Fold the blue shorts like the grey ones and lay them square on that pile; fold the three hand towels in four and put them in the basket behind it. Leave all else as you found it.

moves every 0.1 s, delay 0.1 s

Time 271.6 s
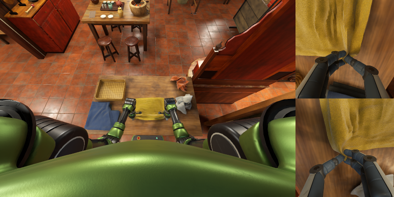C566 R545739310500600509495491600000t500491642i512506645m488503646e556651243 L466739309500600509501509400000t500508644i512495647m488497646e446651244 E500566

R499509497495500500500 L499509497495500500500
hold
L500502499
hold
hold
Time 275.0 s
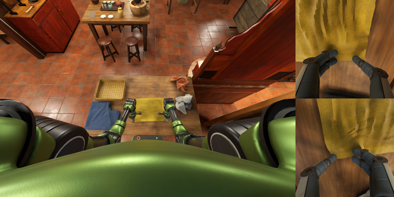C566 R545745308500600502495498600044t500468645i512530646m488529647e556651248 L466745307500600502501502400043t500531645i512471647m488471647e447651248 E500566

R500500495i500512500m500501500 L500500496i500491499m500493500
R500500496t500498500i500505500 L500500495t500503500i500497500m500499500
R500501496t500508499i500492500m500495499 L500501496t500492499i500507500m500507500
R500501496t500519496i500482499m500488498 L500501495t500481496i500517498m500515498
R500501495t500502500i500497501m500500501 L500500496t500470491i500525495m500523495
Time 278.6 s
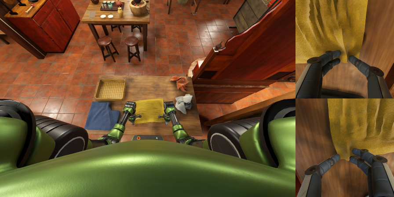C566 R545745301500600502496498600026t500480645i512526646m488519647e557651241 L466745300500600502501502400019t500518645i512483646m488482647e445651242 E500566

hold
hold
hold
R501496499500500500500 L500496499501500500500
R501489501501500500500 L500489501502500500500
R501482507502500500500 L500482508503500500500
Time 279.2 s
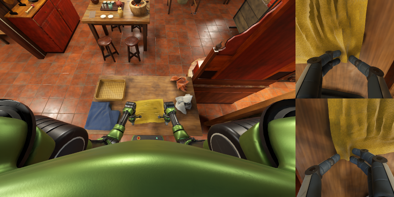C566 R545745300500600502496498600026t500480645i512526646m488519647e557651240 L466745299500600502501502400019t500518645i512483646m488482647e445651241 E500566

R501477515503500500500t500494500m500505500 L499478516504500499500
R501479524503500500500t500486500i500508500m500514500 L498480524
R502483530503501500500m500513500 L497483530503500500500t500508501i500491500m500491500
R502488533503502500500 L497487534503500500500t500515501i500484500m500485500
R502490535503502500500t500497500 L497489535503500500500
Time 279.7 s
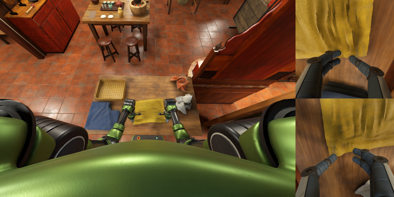C566 R546737309500600506496494600046t500468645i512531647m488531647e556651244 L465737308500600506501506400026t500522645i512479646m488479647e446651244 E500566

R501490535 L498491535503500500500
R501490534503501500500 L497491533i500496500m500496500
R501492528 L498492528502500501500
R501494522502501500500 L498493522
R501496513 L499496513501500500500
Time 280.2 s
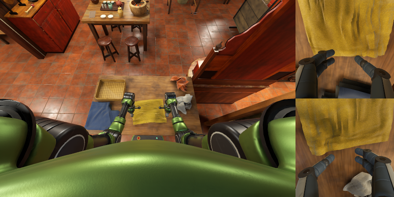C566 R546734321500600509498491600050t500466645i512533646m488533647e555651252 L464734320500600509501509400049t500534646i512467646m488468647e447651252 E500566

hold
hold
hold
hold
R497502500t500502500i500498500m500498500 L501502497500499500500t500497499i500501500m500502500
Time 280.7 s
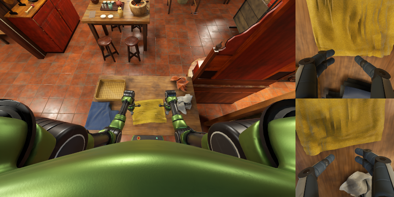C566 R546733325500600510498490599050t500466645i512533646m488533647e555651254 L464733324500599510501510401049t500534646i512467646m488468647e448651255 E500566

R493505501499499500500t500507499i500494499m500494499 L502505496499498500500t500494498i500504499m500504499
R488509501497497500500t500503500i500498500m500497500 L503509493497497500500t500498500i500501500m500502500
R484512501496496500500t500508499i500493499m500493499 L504512492496496500500t500501500i500501500
R482514502495495500500t500498501i500501501m500502501 L504514491496496500500
R481515502496495500500m500502500 L505515491496495500500m500499500
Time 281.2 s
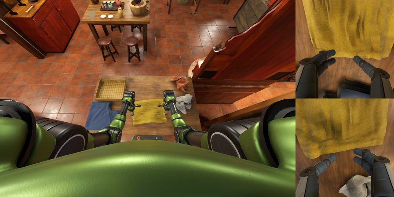C566 R543736325500600508496492600041t500471645i512530646m488529646e554650258 L464736322500600508504508400044t500531645i512469646m488470646e448651255 E500566

R483512502496496501500 L504513491496496500500
R487509501497497501500i500502500 L503510492497497500500
R493505500t500499500 L502505494498498500500
hold
L501500499
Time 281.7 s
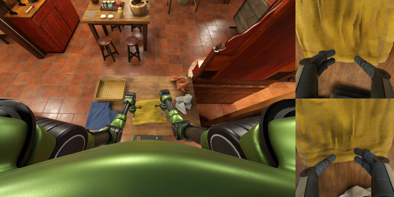C566 R537741326499600502491498600045t500468646i512531647m488531646e552649265 L466741319500600502509502400046t500532645i512469646m488469647e449650257 E500566

hold
hold
R500504500500500499500 L500504500
R500508500 L500507500
R500508499 L500507500
hold
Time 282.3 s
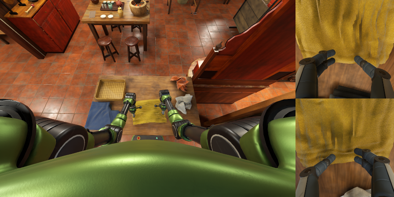C566 R537742326500600502491498600045t500468646i512531647m488531646e552649266 L466742319500600502510502401046t500532645i512469646m488469646e449650258 E500566

L500501499
hold
hold
hold
hold
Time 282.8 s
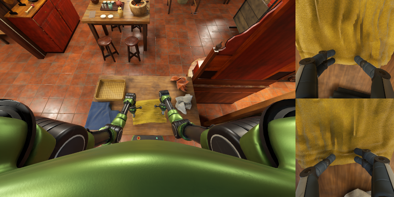C566 R537743326500600502491498600045t500468646i512531647m488531646e552649267 L466743319500600502510502401046t500532645i512469646m488469647e449650259 E500566

R499501500 L500502500
R499503500 L500503500
R500504500 L500505499
R500505500 L500505499499500500500
R500505499 L500505499
R500505499 L500505499
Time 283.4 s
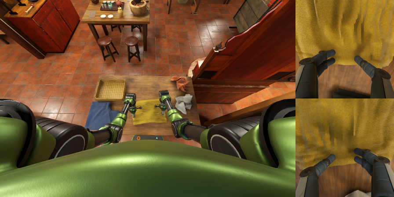C566 R537744326500600502491498600045t500468646i512531647m488531646e551648268 L466745319500600502510502401046t500532645i512469646m488469646e449650260 E500566

R500505499 L500505499
R500505499 L500505499
R500499499 L500499499
Lt500500501
R500499499
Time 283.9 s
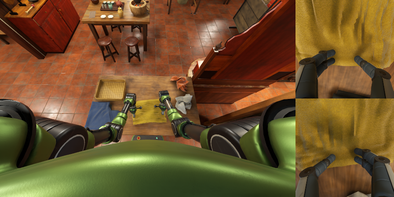C566 R537745327500600502490498600045t500468645i512531647m488531646e551648269 L466745320500600501510501401046t500532645i512469646m488469646e449650262 E500566

hold
Rm500501501 Li500500501
Lm500500501
hold
R500501499t500499500 L500501499t500499500
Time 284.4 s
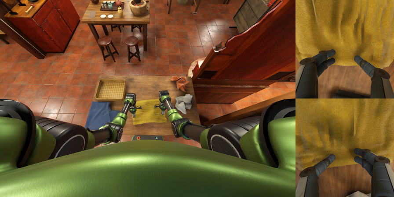C566 R537745326500600502491498600046t500468646i512531647m488531647e551648268 L466745319500600501510501400046t500532646i512469647m488469647e449650261 E500566

R500502499
L500502499
hold
hold
Rm500500499 Lm500501500
Li500500499
hold
Lm500501499
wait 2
Rt500504500i500495500m500496500 Lt500495500i500504500m500505500
R500502499
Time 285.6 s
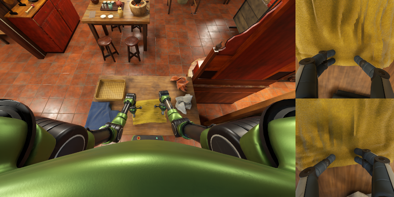C566 R537745326500600502490498600046t500468645i512531647m488531646e551648269 L466745319500600501510501400045t500532646i512469646m488470646e449650261 E500566

Rt500505500 Lt500495500
Rt500505500i500495500m500496500 L499502499t500495500i500504501m500504501
Ri500495500m500496500 Lt500495500i500504500m500504500
Rt500505500i500495500 Lt500495500i500504500m500505500
Rt500505500i500495500m500496500 L500502499t500495500i500505500m500505500
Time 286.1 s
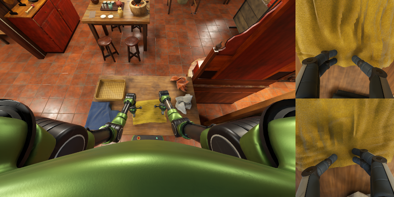C566 R537745326500600502490498600034t500474645i512524646m488525646e551648269 L466745320500600501510501400033t500525646i512474646m488475647e449650261 E500566

Ri500495500m500496500 Lt500495500i500505500m500505500
Rt500504500i500495500 Lt500495500m500505500
Rt500504500i500495500m500496500 Lt500495500i500505500m500505500
Rt500504500i500495500 Lt500495500i500505500m500505500
Rt500504500i500495500m500496500 Lt500495500m500505500
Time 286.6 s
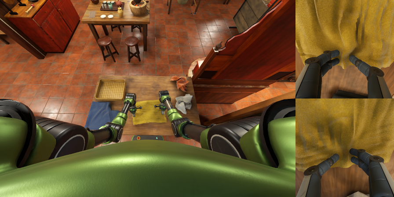C566 R537745327500600502491498600025t500478645i512520646m488521646e551648269 L466745320500600501510501400022t500519645i512479646m488481647e449650261 E500566

Rt500504500i500495500 Lt500495500i500505500m500505500
Rt500504500i500495500m500496500 Lt500495500i500505500m500505500
Rt500504500i500495500 Lt500495500m500505500
Rt500504500i500495500m500497501 Lt500495500i500505500m500505500
Rt500504500i500495500m500497500 Lt500495500i500505500m500505500
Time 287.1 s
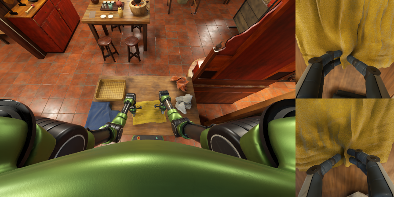C566 R537745327500600502491498600015t500483645i512513646m488517646e551648269 L466745320500600501510501400011t500513646i512485647m488486647e449650261 E500566

Rt500504500i500495500m500496500 Lt500499500i500505500m500506500
R500503498t500504500i500495500m500495500 Li500505500
Rt500504500i500495500 Li500506499m500502499
R500502498t500505500i500494500m500496500 Li500506499
Rt500505500i500494500m500496500 Li500506499
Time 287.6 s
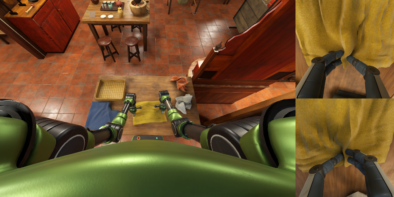C566 R537745327500600502491498600006t500487645i512509647m488512646e551648269 L466745320500600501510502400007t500513646i512489647m488489647e449650261 E500566

Rt500505500i500499499m500495500 Li500506500
Rt500501500m500495500
Rm500495500 Lt500498499i500502499
Rt500500499m500494499 L500502498t500485493i500511494m500510496
R501502498i500499500m500493500 Lt500474485i500520489m500519491
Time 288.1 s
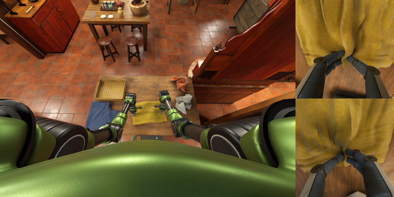C566 R537745327500600502491498600003t500489646i512509647m488509647e551648269 L466745320500600501510502400006t500513646i512492647m488489646e449650261 E500566

R501502498t500507497i500495498m500494497 Lt500467479i500526485m500525487
Rt500520490i500486493m500485492
Rt500531481i500477487m500477486
Rt500531479i500475486m500475485 L500502499
Rt500530481
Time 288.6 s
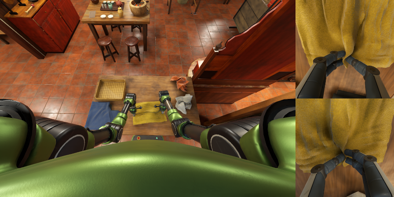C566 R537745326500600502490498600000t500492644i512507645m488506646e551648268 L466745319500600501510501400000t500511644i512493646m488493645e449650261 E500566

R500502498t500529481
hold
hold
hold
R500502498
hold
hold
R500503498
hold
R500502498
hold
hold
L500502499
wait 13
R500498499501500500500 L499497500502500500500
R500491499503500500500 L499491501504501500500
R500482499506500500500 L499482502507501500500
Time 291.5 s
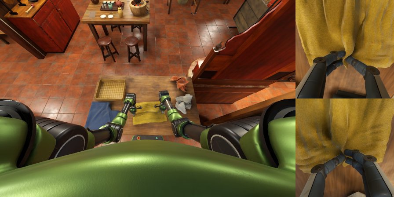C566 R537745326500600503491497600000t500492644i512507645m488506646e551648267 L466745320500600502510502401000t500511644i512493646m488493645e449650260 E500566

R500473500509500501500 L500474503509501500500
R500469501510501501500 L500469504511501500500
R500468503510501501500 L500468506511501501500
R500470508510501501500 L499470511511501501500
R500472512510501501500 L499472516511502501500
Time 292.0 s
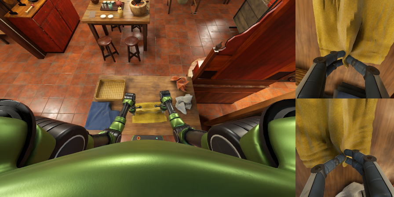C566 R537735328499599515491485599000t500493643i512507645m488506646e554651256 L466734322499599515508515402000t500510644i512493646m488493645e447651250 E500566

R500474516511502500500 L499475520511502500500
R500476516511502500500 L499476521511502500500
R500477517511502500500 L499477521510502501500
R500477517510502501500 L499476521510502501500
R500477517510502501500 L500477522510502501500
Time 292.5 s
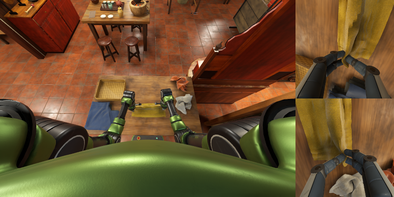C566 R537725333499596528494472596000t500493643i512507645m488506646e555651252 L466725330499596529506529404000t500510644i512493646m488493645e446651247 E500566

R500478518510502501500 L499478523511502500500
R500480520510502500500 L499480524511502500500t500470481
R500482522510502500500 L499482525510501500500
R500486524508501500500 L500486528508501501500
R500489526507501500500 L500490530507501501500
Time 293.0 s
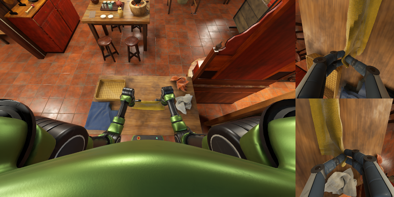C566 R537716343499591542497458591000t500493643i512507645m488506646e555651252 L465716341500590543503543410000t500510644i512493646m488493645e447651249 E500566

R500493528506501500500 L500493531506501500500
R500495529506501500500 L500495531505501500500
R500498529505501500500 L500497531505501500500
R499499529505501500500 L499500530505501500500
R500506524504501500500 L499506526505501500500
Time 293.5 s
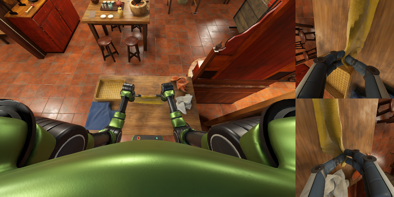C566 R536713354500587549498451587000t500493643i512507645m488506646e554650257 L465713353500587549502549413000t500509644i512493646m488493645e448650256 E500566

R500512518504500500500 L499512519
R500518503 L500517504
R500519489 L500519489501500500500
R500518477 L501518477
R500516471 L501516471
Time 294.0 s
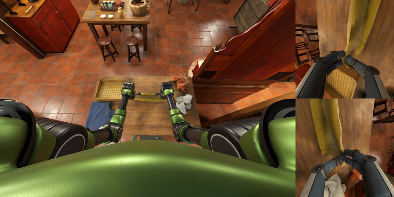C566 R536719359500585553498447585000t500493643i512507645m488506646e553650261 L465718359500585553501553415000t500509644i512493646m488493645e449650260 E500566

R500514469 L500514469
R500514469 L500514469
R500514470 L500515470
R500515470 L500515470
R500516470 L500516470501500500500
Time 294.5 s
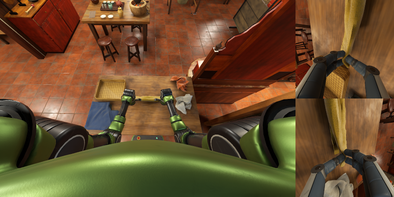C566 R536725348500585553498447585000t500493643i512507645m488506646e555651251 L465725348500585553501553415000t500509644i512493646m488493645e447651250 E500566

R501516470501500501500 L500516470
R501517470 L500517470502500500500
R501517470502500500500 L500517471
R500517471502500500500 L500517471502500500500
R500517471502500500500 L500517471
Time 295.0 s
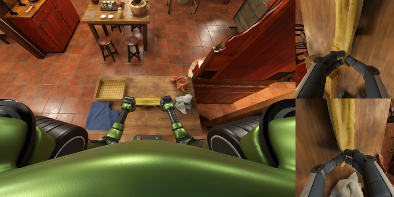C566 R537733335499584554498446584000t500493643i512507645m488506646e558651239 L465732335500584555501555416000t500509644i512493646m488493645e444651238 E500566

R500517471502500500500 L500517470502500500500
R500516471502500500500 L500516470502500500500
R500515470502500500500 L500515470503500500500
R500514469503500500500 L500513470
R500511473 L500511473502500500500
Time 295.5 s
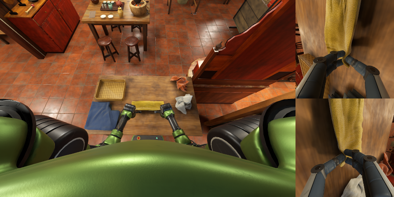C566 R537739325500583556498444583000t500493643i512507645m488506646e560650232 L465739324500582557501557418000t500509644i512493646m488493645e441650231 E500566

R500508479502500500500 L500508479502500500500
R501505487 L500505487
hold
L500501498
hold
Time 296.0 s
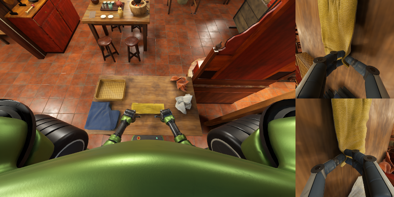C566 R537742318500581558498442581000t500493643i512507645m488506646e563649227 L465742317500581559501559419000t500509644i512493646m488493645e439649226 E500566

hold
hold
R500499499t500528482i500477487m500477487 L500499499t500471482i500525486m500521489
R499498498t500517490i500487493m500487493 L501498499499500500500t500482490i500515492m500511494
R499497498499500501500t500494499i500508499m500508499 L501498498t500504499i500493499m500492500
Rt500477502i500522501m500523501 L501497498t500521502i500478501m500478502
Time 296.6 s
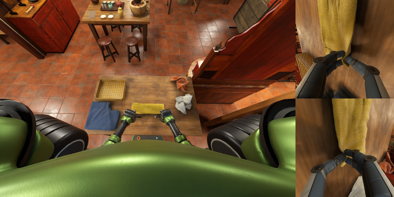C566 R537742317500582558498442581000t500493643i512508645m488507645e563649226 L466742317500581558501558419001t500510643i512492646m488491645e439649226 E500566

R500497498t500473502i500525501m500526501 L500498497499500500500t500524502i500476500m500476502
R500498498499500500500t500477503m500522502 L500498497498500500500t500522502i500479501m500480502
R500497498t500490501i500509500m500510500 L500498498t500509501i500490500m500491501
R500497498499501500500t500498500m500503500 L500497498t500502500i500497500m500497500
Rt500501500 L500498499499500500500
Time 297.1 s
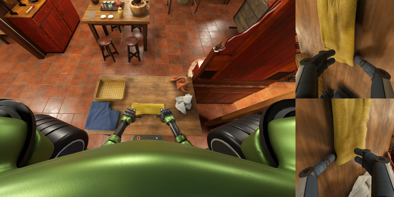C566 R537741317499582557499443582047t500467645i512531646m488532647e563649226 L466741316500582557501557418048t500533646i512468647m488468647e439649225 E500566

Rm500499500 Li500501500m500501500
hold
hold
R500498494496499500500 L500498495498500500500
R500495487492500500500 L500496490495500500500
